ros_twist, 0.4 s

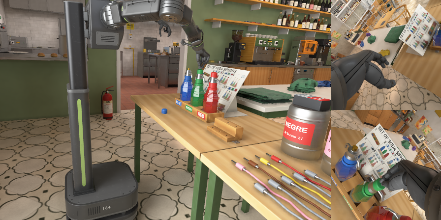R 541 -238 1019, 1 0 -100, 94 34 1, 0, tips 12 38 103, 19 39 104, 5 39 104, -8 34 49, -18 34 45. L 540 300 1205, 0 -1 -100, -90 44 -1, 44, tips 13 -11 104, 20 -68 106, 6 -67 105, -9 -34 56, -18 -33 50. Base. Camera -159 -1330 1123, 40 88 -28, 92 -40 5

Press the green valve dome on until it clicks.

right_twist: {linear: {x: 0.008, y: -0.001, z: 0.032}, angular: {x: 0.00, y: -0.02, z: 0.00}}
right_gripper: {position: 0.000}
right_thumb: {thumb_x: 0.000, thumb_y: 0.000, thumb_z: 0.000}
right_index: {index_x: 0.000, index_y: 0.000, index_z: 0.000}
right_middle: {middle_x: 0.000, middle_y: 0.000, middle_z: 0.000}
right_ring: {ring_x: 0.000, ring_y: 0.004, ring_z: -0.003}
right_little: {little_x: 0.000, little_y: 0.002, little_z: -0.002}
left_twist: {linear: {x: 0.007, y: -0.001, z: -0.003}, angular: {x: 0.00, y: 0.00, z: 0.00}}
left_gripper: {position: 0.044}
left_thumb: {thumb_x: 0.000, thumb_y: 0.000, thumb_z: 0.000}
left_index: {index_x: 0.000, index_y: 0.000, index_z: 0.000}
left_middle: {middle_x: 0.000, middle_y: 0.000, middle_z: 0.000}
left_ring: {ring_x: 0.000, ring_y: 0.000, ring_z: 0.000}
left_little: {little_x: 0.000, little_y: 0.000, little_z: 0.000}
cmd_vel: {linear: {x: 0.000, y: 0.000}, angular: {z: 0.000}}
